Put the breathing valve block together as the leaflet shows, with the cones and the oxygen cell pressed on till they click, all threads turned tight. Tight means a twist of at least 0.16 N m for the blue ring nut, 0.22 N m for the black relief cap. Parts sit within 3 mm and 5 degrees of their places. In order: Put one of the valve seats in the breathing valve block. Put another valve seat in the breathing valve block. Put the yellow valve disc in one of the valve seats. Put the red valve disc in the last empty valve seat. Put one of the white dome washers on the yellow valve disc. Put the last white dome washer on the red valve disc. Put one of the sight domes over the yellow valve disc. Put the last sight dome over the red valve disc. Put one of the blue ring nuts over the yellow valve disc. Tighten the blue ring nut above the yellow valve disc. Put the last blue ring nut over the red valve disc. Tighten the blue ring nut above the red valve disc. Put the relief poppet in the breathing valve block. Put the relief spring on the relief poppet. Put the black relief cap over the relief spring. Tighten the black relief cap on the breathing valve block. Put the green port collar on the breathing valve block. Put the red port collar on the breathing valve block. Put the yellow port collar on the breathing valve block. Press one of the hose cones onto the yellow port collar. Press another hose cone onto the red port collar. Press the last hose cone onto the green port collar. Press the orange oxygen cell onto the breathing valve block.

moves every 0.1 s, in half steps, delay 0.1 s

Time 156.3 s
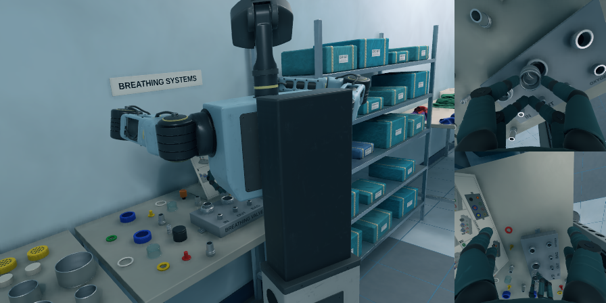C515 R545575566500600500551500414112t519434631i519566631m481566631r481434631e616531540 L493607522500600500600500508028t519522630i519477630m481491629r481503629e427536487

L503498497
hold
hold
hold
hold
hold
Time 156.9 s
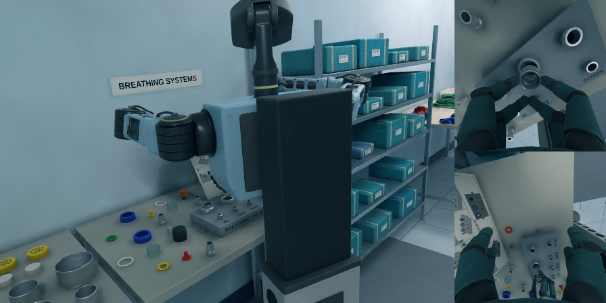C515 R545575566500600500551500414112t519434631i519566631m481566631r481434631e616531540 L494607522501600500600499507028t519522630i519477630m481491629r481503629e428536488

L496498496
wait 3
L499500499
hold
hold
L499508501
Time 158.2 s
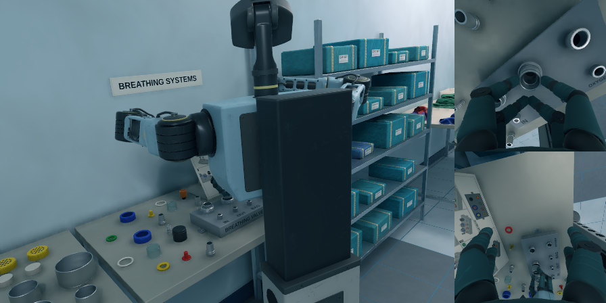C515 R545575566500600500551500414112t519434631i519566631m481566631r481434631e616531540 L494611523501600500600500507028t519522630i519477630m481491629r481503629e428538488

L499524496
L499522499
hold
hold
hold
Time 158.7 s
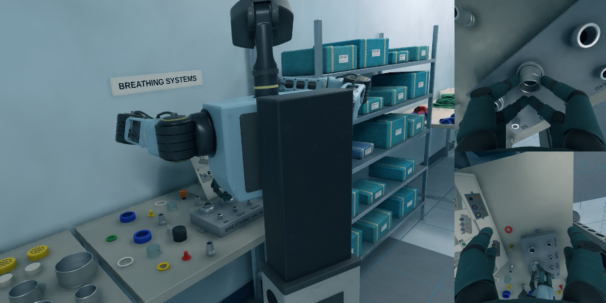C515 R545575565500600500551500414112t519434631i519566631m481566631r481434631e616531540 L494615523500600501600500507028t518522630i519477630m481491629r481503629e428540488

hold
L499500501
L499490499
L500476497
L500466497e499476499
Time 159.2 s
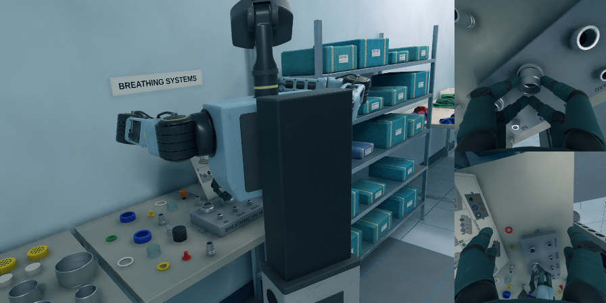C515 R545575566500600500551500414112t519434631i519566631m481566631r481434631e616531540 L494614523500600500600500507027t519522630i519478630m481491629r481503629e428540488

L500464497e497478497
L500470497e497480497
hold
hold
hold
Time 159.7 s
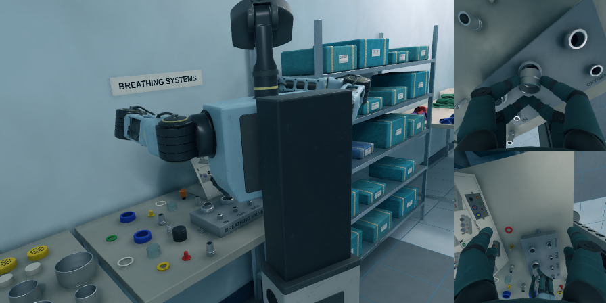C515 R545575566500600500551500414112t519434631i519566631m481566631r481434631e616532540 L494609523500600500600500507027t519522630i519478630m481491629r481503629e428536488

hold
L489488497497500500500
L473482499494500500500
L439488505484500499500
L408504509475500498500
L387520510465500496500
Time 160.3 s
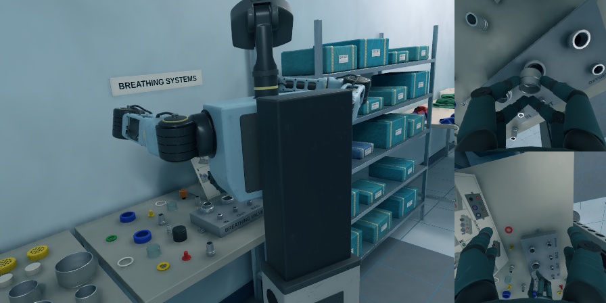C515 R545575566500600500551500414112t519434631i519566631m481566631r481434631e616532539 L488607524500600495600500507027t519522630i519478630m481491629r481503629e424536485

L381528510460500498500
L384532510458500498500
L387534510458500498500
L387540510459500496500
L390544510463500498500
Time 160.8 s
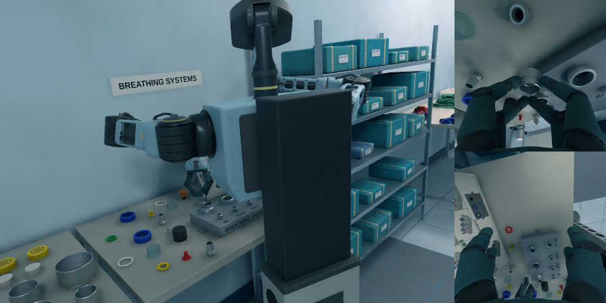C515 R545575566500600500551500414112t519434631i519566631m481566631r481434631e616532539 L464613526503594466600499507027t519522630i519478630m481491629r481503629e422542483

L411544508473500499500
L441538504482500502500
L469534500
L490530499
L499526499
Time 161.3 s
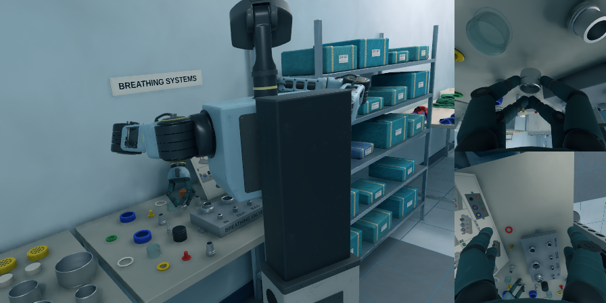C515 R545575566500600500551500414112t519434631i519566631m481566631r481434631e616531539 L449621528504587451600499507027t519522630i519478630m481491629r481503629e426548485

L500522497
L499516499
L499512499
hold
hold
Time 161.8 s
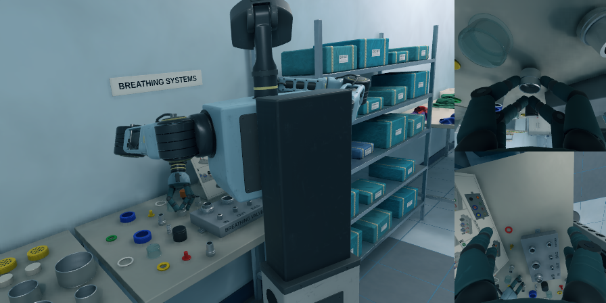C515 R545575566500600500551500414112t519434631i519566631m481566631r481434631e616532539 L449626528503587451600500507027t519522630i519478630m481491629r481503629e426550486

hold
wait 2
L500500497t500497499i500506498m500504498r500496498
Lt500499500i500499500m500501500r500501500
Lt500502500i500498500m500498500r500502500
Lt500504500i500496500m500496500r500504500
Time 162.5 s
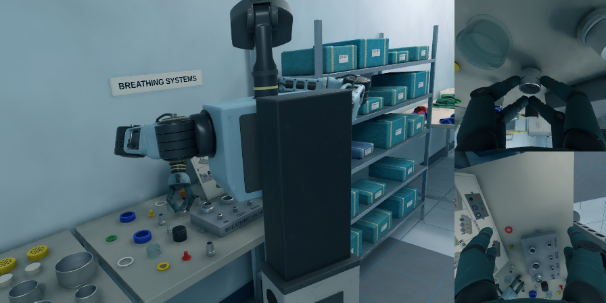C515 R545575566500600500551500414112t519434631i519566631m481566631r481434631e616532539 L449626528503587451600500507029t519523630i519477630m481490629r481505629e426550486

Lt500511500i500489500m500483501r500516501
Lt500511500m500482501r500523501
Lt500505500i500494500m500484501r500521501
Lt500499501i500500501r500514501
hold
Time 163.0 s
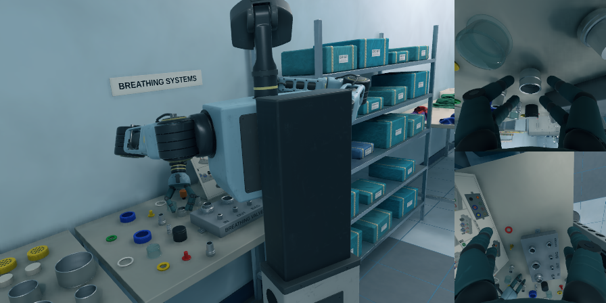C515 R545575566500600500551500414112t519434631i519566631m481566631r481434631e616532539 L449626528503587451600500507048t519532631i519468630m481472631r481527631e426550486

Lm500497501
L500490497r500502500
L500474497
L500462497506504500500
L500460494518510501500
L500466494530516501500
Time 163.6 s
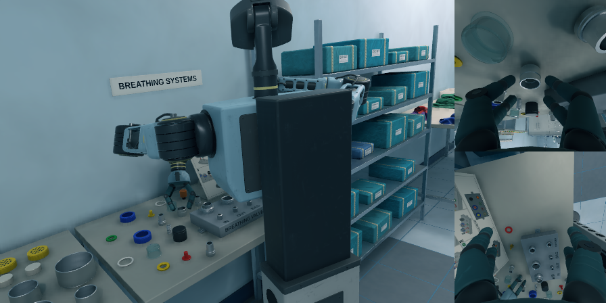C515 R545575566500600500551500414112t519434631i519566631m481566631r481434631e616532539 L449622528503588452600500506044t519530631i519470631m481469631r481530631e424547484

L500474492537518499500
L498480490540520499500e454468447
L498486487541520498500
L498488487542520497500
L497488486541520495500
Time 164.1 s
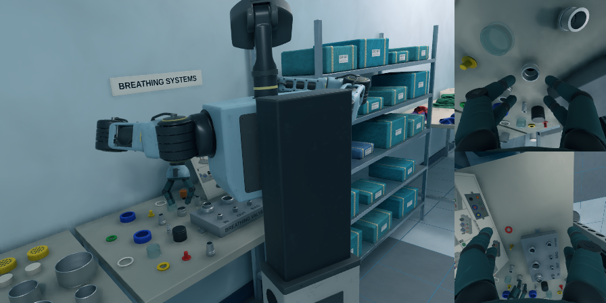C515 R545575566500600500551500414112t519434631i519566631m481566631r481434631e616531539 L449618527498597478600501492044t519530631i519470631m481469631r481530631e414541473

L497488486537518494500
L498490487527516495500
L498494490517510497500
L500496494
hold
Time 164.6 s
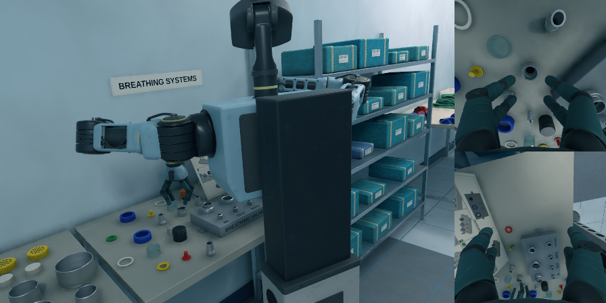C515 R545575566500600500551500414112t519434631i519566631m481566631r481434631e616531540 L448616525500600500598500481044t519530631i519470631m481469631r481530631e409540463

hold
hold
hold
L499510496
L497524494
L497538494
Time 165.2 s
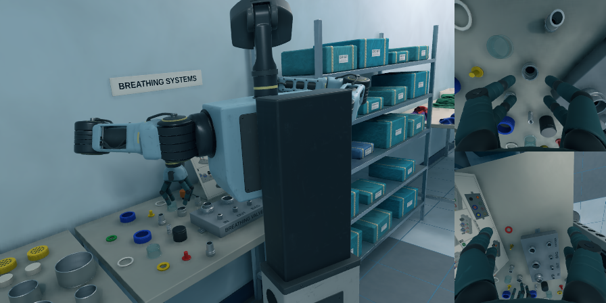C515 R545575566500600500551500414112t519434631i519566631m481566631r481434631e616531540 L448617525500600500598500481044t519530631i519470631m481469631r481530631e409541463

L499546496
L500544497
L500538497
L501524499
hold
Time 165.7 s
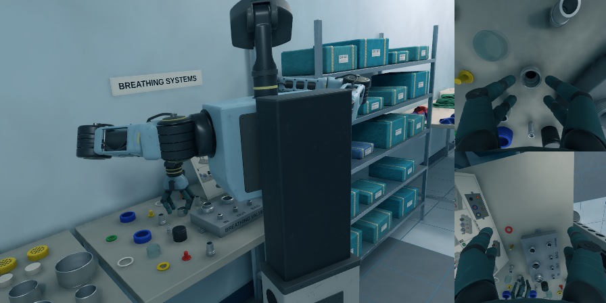C515 R545575566500600500551500414112t519434631i519566631m481566631r481434631e616531540 L448626525500600500598500481044t519530631i519470631m481469631r481530631e409544464

hold
L500498497t500494500i500505500m500506500r500495500
L500498497
Lt500494500i500505500r500495500
Lt500494500i500505500m500506500r500495500
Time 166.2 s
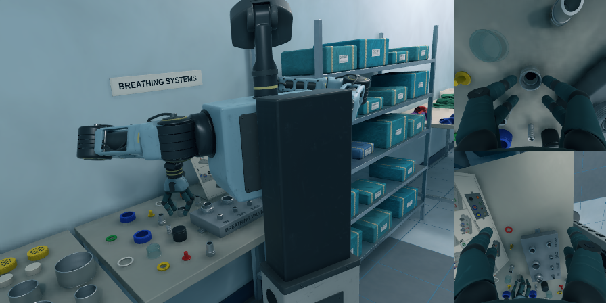C515 R545575566500600500551500414112t519434631i519566631m481566631r481434631e616531540 L448626525500600500598500481035t519525631i519474631m481474632r481526631e409544464

Lt500494500i500506500m500506500r500495500
Lt500494500m500506500r500495500
Lt500500499i500501499m500506499r500495500
Li500500499m500506499r500495500
Lm500506500r500495500
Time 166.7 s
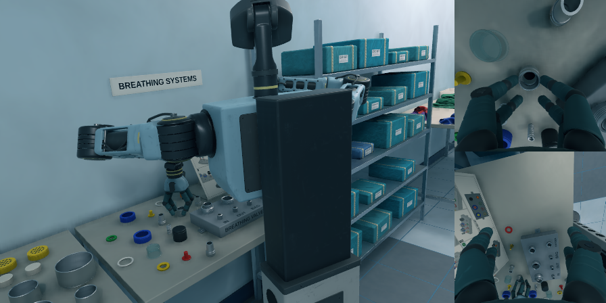C515 R545575566500600500551500414112t519434631i519566631m481566631r481434631e616531540 L448626525500600500598500481031t519523631i519475631m481482631r481520631e409544464

Lm500505500r500495500
Lm500504500r500495500
Lm500505500r500495500
Lm500505500r500495500
Lm500505500r500495500
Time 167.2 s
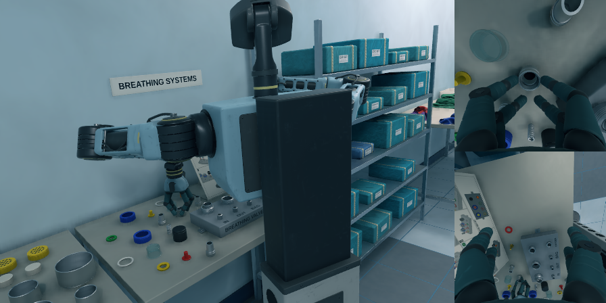C515 R545575566500600500551500414112t519434631i519566631m481566631r481434631e616531540 L448626525500600500598500481032t519523631i519475631m481489631r481513631e409544464

Lm500505500r500495500
Lm500505500r500495500
Lm500505500r500495500
Lm500501500r500499500
Lt500496499i500506498m500505497r500495497
Lt500493498i500511497m500510495r500490495
Lt500491497i500514496m500512493r500488493
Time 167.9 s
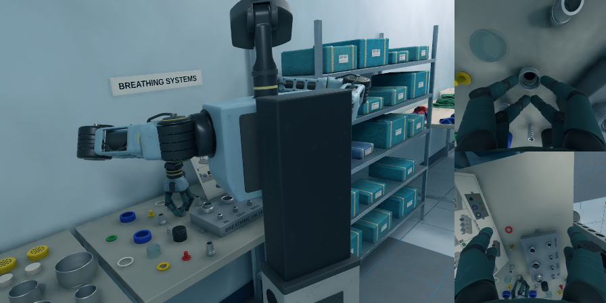C515 R545575566500600500551500414112t519434631i519566631m481566631r481434631e616531540 L448626525500600500598500481030t519522631i519475631m481494631r481507631e409544464

Lt500492498m500511494r500489494
Lm500511494r500489495
hold
hold
hold
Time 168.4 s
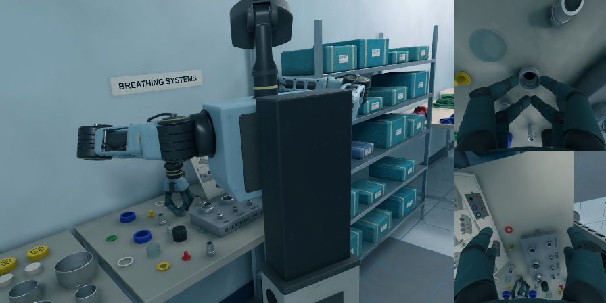C515 R545575566500600500551500414112t519434631i519566631m481566631r481434631e616531540 L448626525500600500598500481028t519521630i519476630m481495630r481507630e409544464

hold
L501498499
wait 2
L503482497
L507462498501504499500
L527434498501512499500
L551418496500524500500
Re499502501 L582420496500534500500e516464535
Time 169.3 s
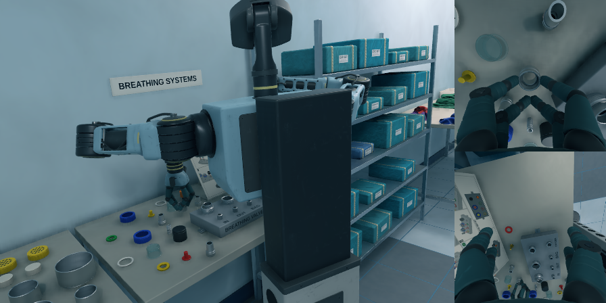C515 R545575566500600500551500414112t519434631i519566631m481566631r481434631e616531540 L452618525500600500597500475028t519521630i519476630m481495630r481507630e409541464

L605434496500542500500
L619454495500546500500
L626468494500548500500
L627478495500546500500
L626484494500540500500
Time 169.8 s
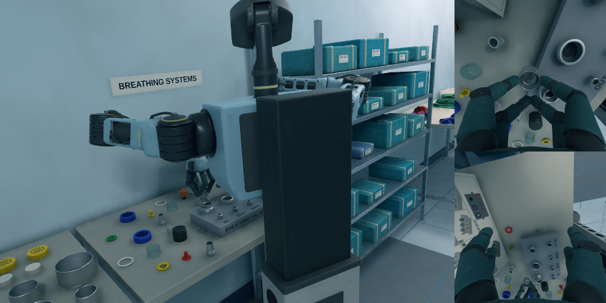C515 R545575566500600500551500414112t519434631i519566631m481566631r481434631e616532540 L475608524499600500584501446028t519521630i519476630m481495630r481507630e417537477

L603488494499530499500
L575492495499518499500
L540496497
hold
hold
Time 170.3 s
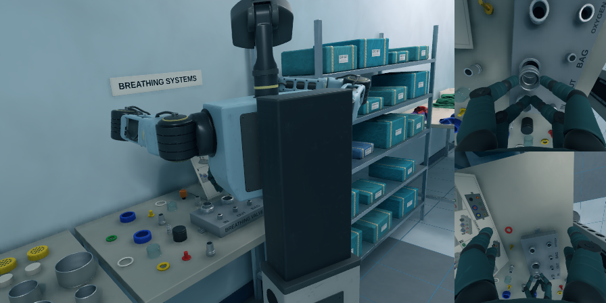C515 R545575566500600500551500414112t519434631i519566631m481566631r481434631e616532540 L491606523499600499576500435028t519521630i519476630m481495630r481507630e426537486

L499498496501500499500
hold
L500498497
L500504500
L499516501
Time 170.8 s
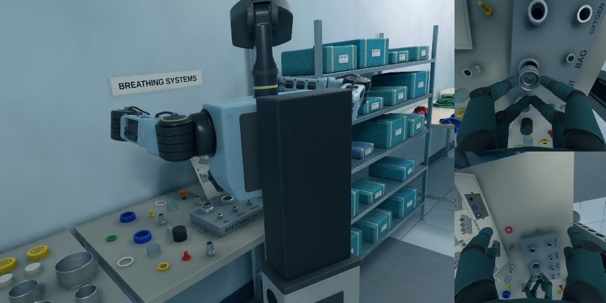C515 R545575566500600500551500414112t519434631i519566631m481566631r481434631e616532540 L491606523500600500576500435028t519521630i519476630m481495630r481507630e425537486

L500526500
L499530499
L500530497
L500530497e504510504
L500528497e504508504
